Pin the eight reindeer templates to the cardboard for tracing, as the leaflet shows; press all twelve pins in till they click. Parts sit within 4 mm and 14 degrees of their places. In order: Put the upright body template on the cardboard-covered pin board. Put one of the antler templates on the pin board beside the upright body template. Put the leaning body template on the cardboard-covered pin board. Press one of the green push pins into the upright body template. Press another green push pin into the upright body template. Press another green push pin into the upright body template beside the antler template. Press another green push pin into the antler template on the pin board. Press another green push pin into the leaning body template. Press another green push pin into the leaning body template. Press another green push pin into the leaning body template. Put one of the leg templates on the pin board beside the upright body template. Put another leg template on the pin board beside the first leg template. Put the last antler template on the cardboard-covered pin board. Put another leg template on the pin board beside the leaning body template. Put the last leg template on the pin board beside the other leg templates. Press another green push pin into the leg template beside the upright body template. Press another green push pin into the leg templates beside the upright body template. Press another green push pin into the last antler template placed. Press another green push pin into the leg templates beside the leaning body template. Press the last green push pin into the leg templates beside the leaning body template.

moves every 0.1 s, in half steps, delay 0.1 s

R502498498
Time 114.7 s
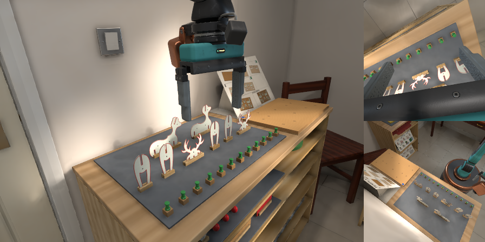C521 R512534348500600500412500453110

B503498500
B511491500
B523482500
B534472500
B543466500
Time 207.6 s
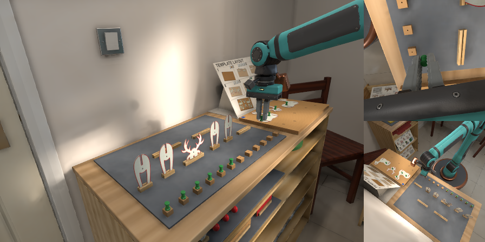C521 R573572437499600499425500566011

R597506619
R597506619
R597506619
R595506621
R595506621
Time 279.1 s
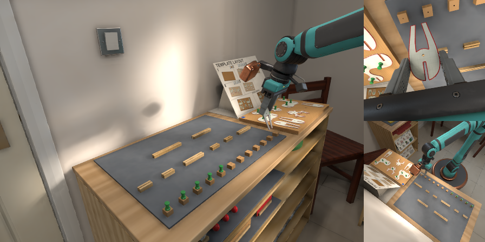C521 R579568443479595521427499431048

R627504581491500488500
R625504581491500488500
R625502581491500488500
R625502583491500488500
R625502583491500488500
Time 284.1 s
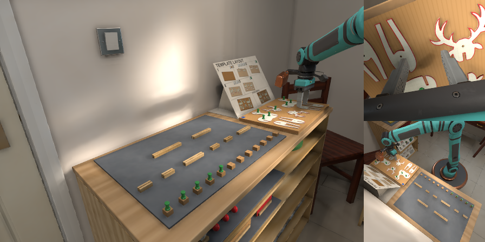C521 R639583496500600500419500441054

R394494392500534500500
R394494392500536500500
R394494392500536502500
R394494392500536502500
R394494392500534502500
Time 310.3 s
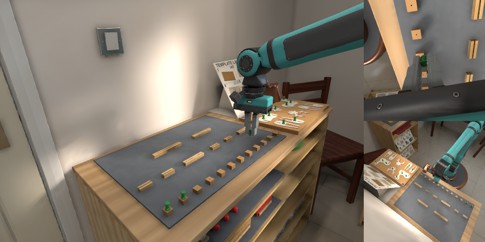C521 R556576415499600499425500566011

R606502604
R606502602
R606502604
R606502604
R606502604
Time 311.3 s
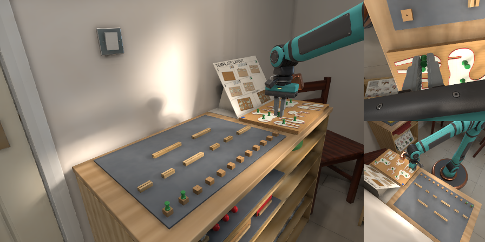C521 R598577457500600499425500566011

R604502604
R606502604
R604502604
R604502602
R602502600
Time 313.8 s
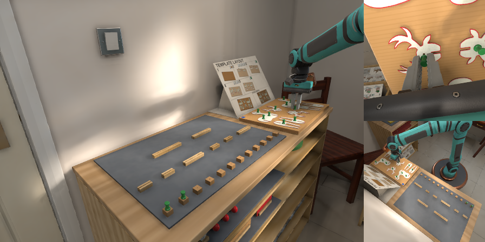C521 R630584490500600500425500566011

R500512498
R500512498
R500514498
R500516498
R500518498
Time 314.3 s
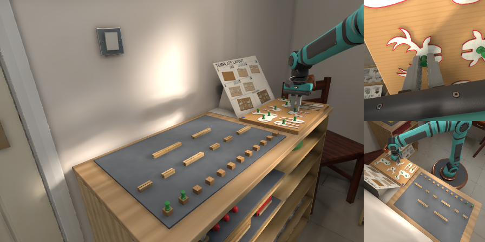C521 R630586490500600500425500566011

hold
R500510498
R500498498
R498496498
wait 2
R500496498502500500515
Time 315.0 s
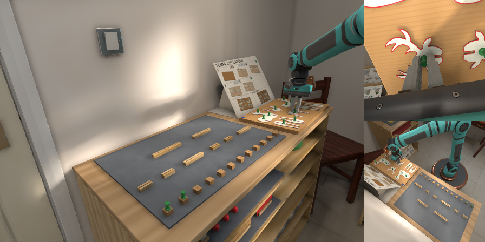C521 R630588490500600500425501566011

hold
hold
hold
R498490496
R496466494
R485446483
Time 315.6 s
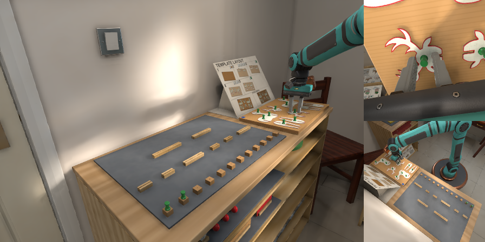C521 R630587490500600500425500566026

R455448455
R425464424
R404482401
R396492394
R394496392
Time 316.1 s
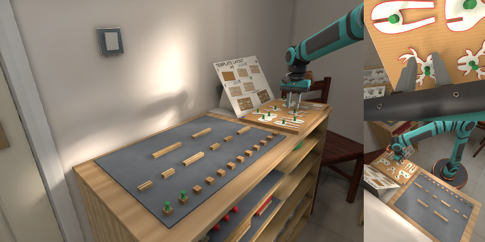C521 R619580478501600501425500566026

R394498392
R393498390
R393498390
R393496390
R394496392
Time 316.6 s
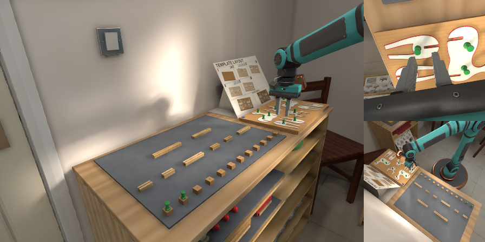C521 R597580457501600501425500566026

R394496392
R393498390
R393498390
R393498390
R394498392
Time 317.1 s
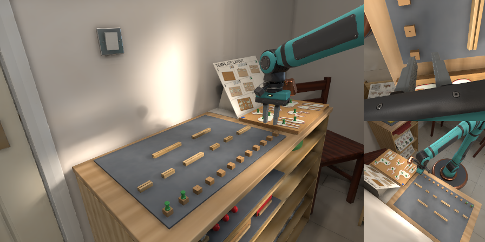C521 R576580435501600501425500566026

R394498392
R394498392
R394498392
R394496392
R394496392
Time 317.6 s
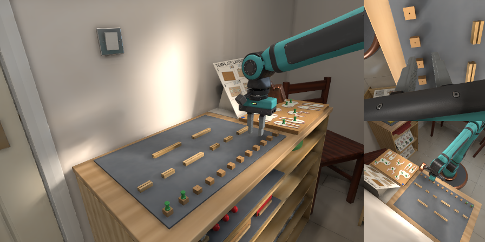C521 R556580416501600501425500566026

R396496392
R394498392
R394498392
R394498392
R394498392
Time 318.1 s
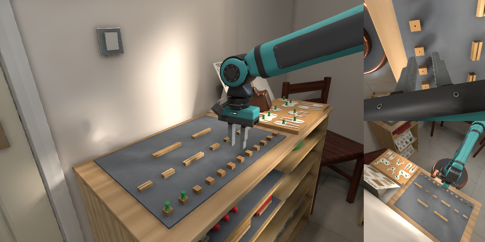C521 R533579392501600501425500566026

R394498392
R394498392
R392498392
R394498392
R394500394
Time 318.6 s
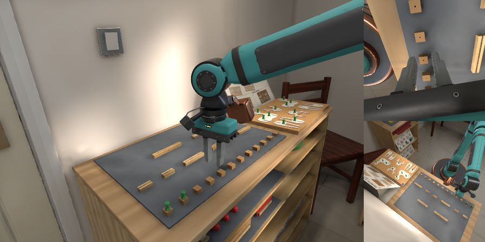C521 R512579370501600501425500566026

R400510400
R415526413
R443542441
R470550468
R489538489
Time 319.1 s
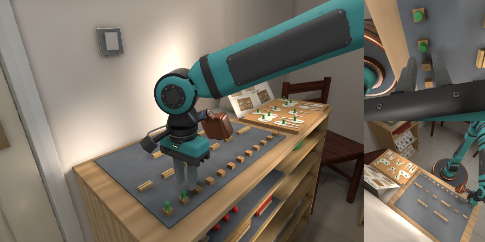C521 R494584353501600501425500566026

R498520496
hold
hold
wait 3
R504498502
hold
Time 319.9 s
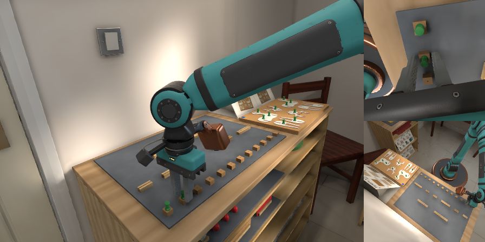C521 R494588352500600500425500566026

hold
hold
R502496500500500500474
hold
hold
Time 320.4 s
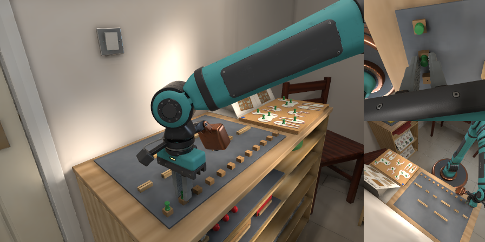C521 R494588353500600500425500566011

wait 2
R502484498
R504462500
R506440502
R513426509
R536436532
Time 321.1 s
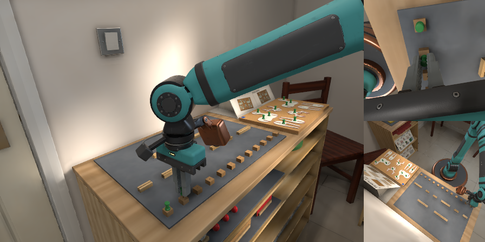C521 R494582353500600500425500566011

R566458560
R593480585
R608494598
R610498602
R610500602
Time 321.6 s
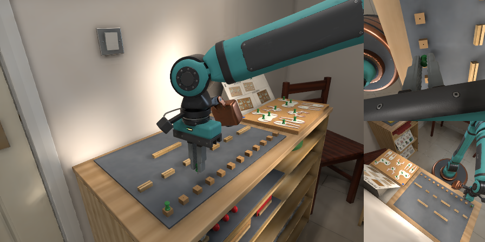C521 R508575366500600499425500566011

R610500602
R610500602
R610500604
R610500604
R610502604
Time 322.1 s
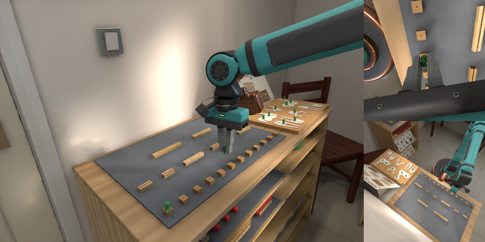C521 R530576387500600499425500566011

R610502604
R610500604
R610500604
R610500604
R610500604
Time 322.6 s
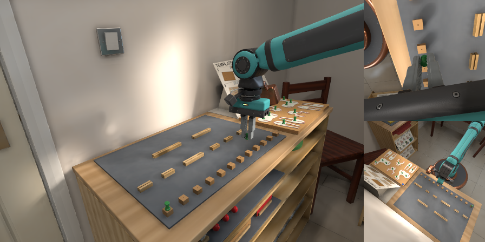C521 R552576408500600499425500566011

R610500604
R610500604
R610502602
R610502602
R610502602
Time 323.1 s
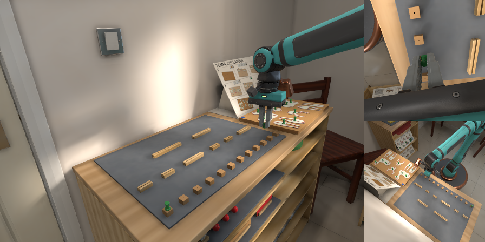C521 R573576429499600500425500566011

R610500604
R610500604
R608500604
R608502604
R608502604
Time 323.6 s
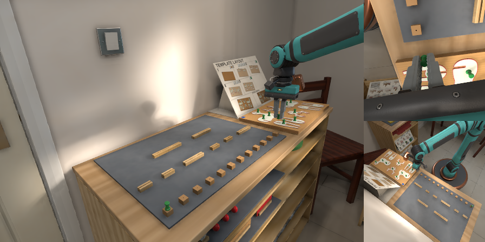C521 R595577450500600500425500566011

R610502604
R610502604
R610500604
R608500604
R608500604
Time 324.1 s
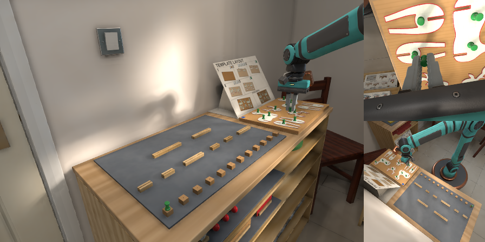C521 R617577471500600500425500566011

R608500602
R608500604
R608500604
R606502604
R606502602500500500500
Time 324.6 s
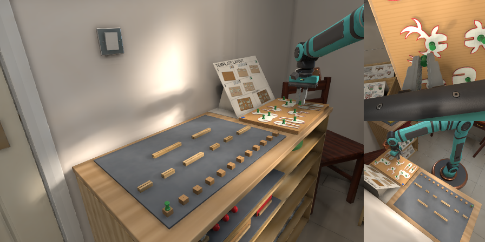C521 R637578490500600500425500566011

R587514581
R561532557
R530534528
R513524509
hold
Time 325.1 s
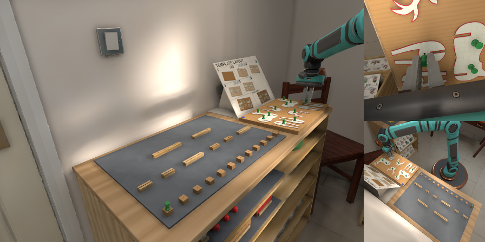C521 R653583506500600499425500566011

hold
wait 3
R498496498
R496496496
hold
hold
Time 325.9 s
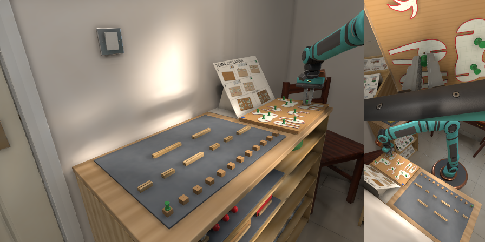C521 R653583506500600500425500566011

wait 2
R500500498
R500504498
R502508498
R500510498
R500512500
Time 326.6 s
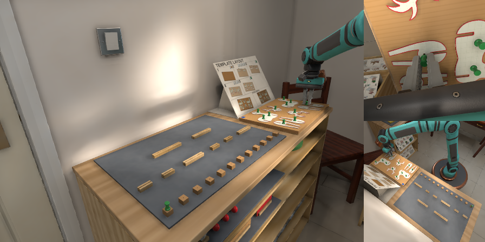C521 R653584506500600500425500566011

R500512500
R500514500
R500516498
R500518498
R500518498
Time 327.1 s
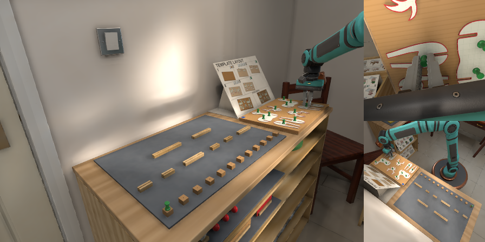C521 R653586506500600500425500566011

R500518498
R500508498
R498500498
R498498498
hold
hold
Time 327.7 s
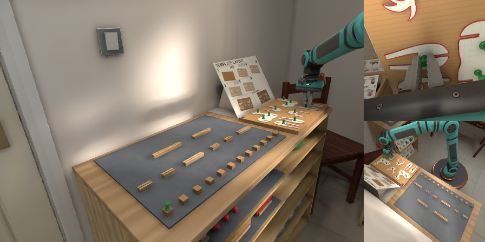C521 R653588506500600500425500566011

R500498498502500500515
hold
hold
hold
R498490496
R496466494
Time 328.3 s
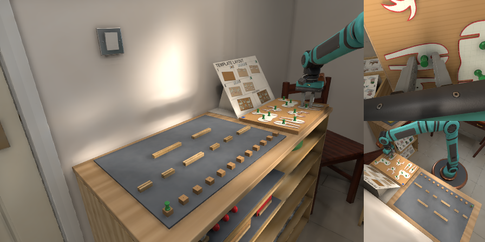C521 R653588506500600500425500566026

R485446485
R457446456
R426464426
R400482404
R390492394
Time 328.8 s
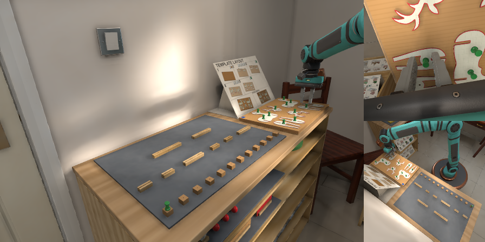C521 R648581501500600500425500566026

R390496392
R390496392
R390496392
R390496392
R390496392
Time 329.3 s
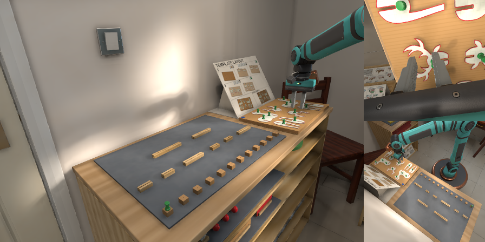C521 R624580478500600501425500566026

R390496392
R390496392
R390498392
R390498392
R390498392
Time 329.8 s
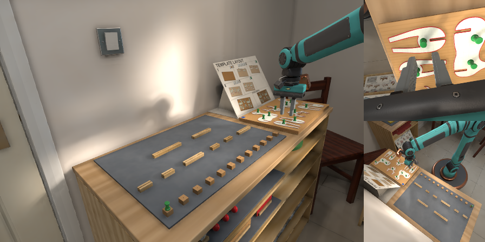C521 R602580457501600501425500566026

R390496392
R390496392
R390496392
R390496392
R388498392
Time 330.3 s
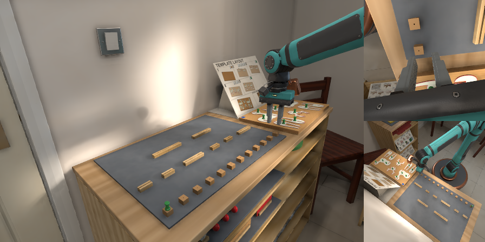C521 R579580435501600501425500566026

R388496392
R390498392
R390496392
R390496392
R390498392
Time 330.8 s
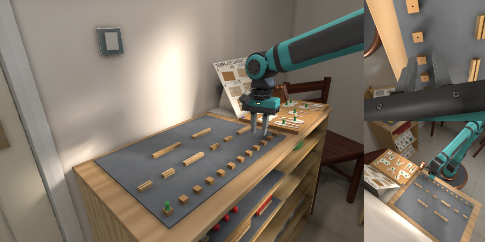C521 R559580416501600501425500566026

R390498394
R390498394
R388496394
R388496392
R388496392
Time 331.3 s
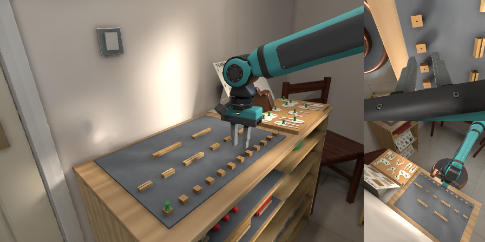C521 R535579392501600501425500566026

R390498392
R390498392
R390496394
R388496392
R388498394
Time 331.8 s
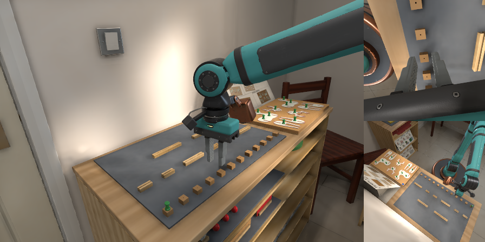C521 R513579371501600501425500566026

R388498392
R390500394
R396508400
R409522411
R434540438
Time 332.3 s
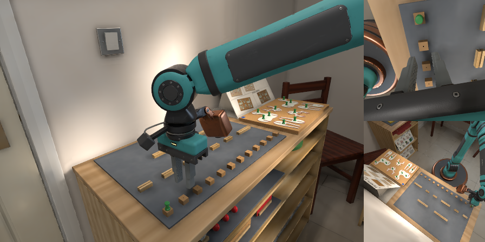C521 R491580350500600501425500566026

R464550464
R485538487
hold
R500506498
hold
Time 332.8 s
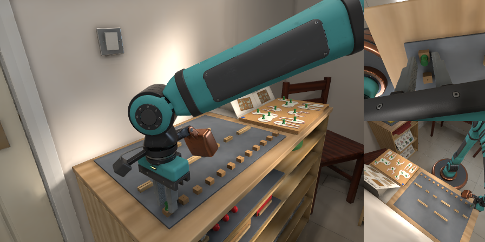C521 R484587344500600500425500566026

hold
hold
R502496500
hold
R504496502
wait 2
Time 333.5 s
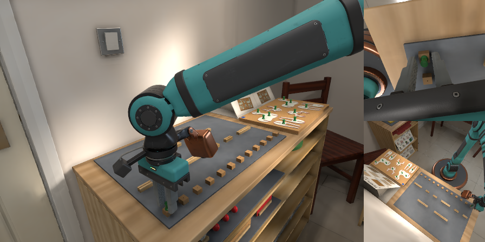C521 R485588344500600500425500566026

hold
hold
R502496500500500500474
hold
hold
hold
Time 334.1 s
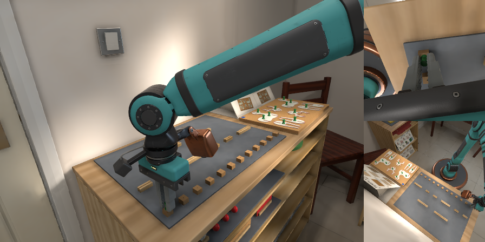C521 R485587344500600500425500566011

R504486500
R504466500
R506444502
R512428507
R534432528
R563452556
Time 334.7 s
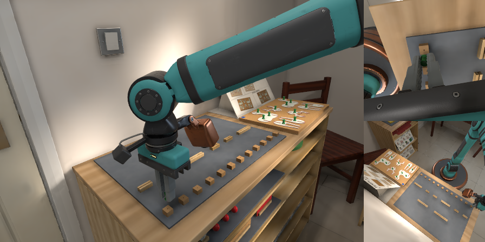C521 R486578345500600500425500566011

R593476581
R608492596
R614498600
R614500602
R614500602
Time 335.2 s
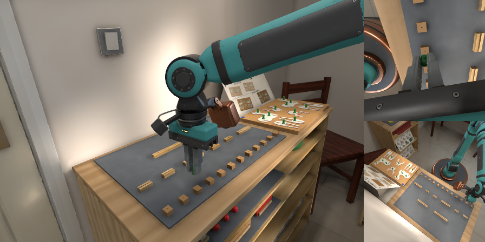C521 R503575362499600499425500566011

R616500601
R616498601
R616500601
R614500602
R614500602
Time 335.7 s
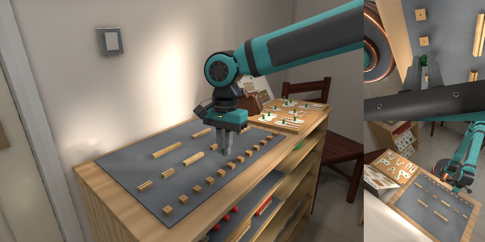C521 R528576384499600499425500566011

R614500604
R614498604
R616500603
R616500601
R616500601
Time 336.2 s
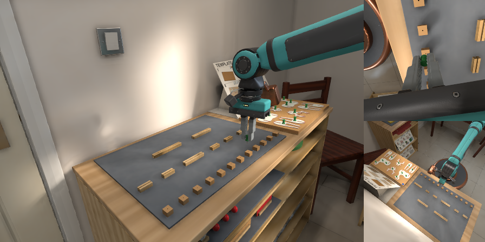C521 R551576405499600499425500566011

R614500602
R614500604
R614500604
R614500604
R614500604
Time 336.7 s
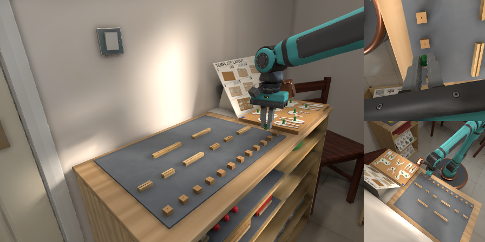C521 R574576426499600500425500566011

R614502604
R614500604
R614500602
R614500602
R614500602
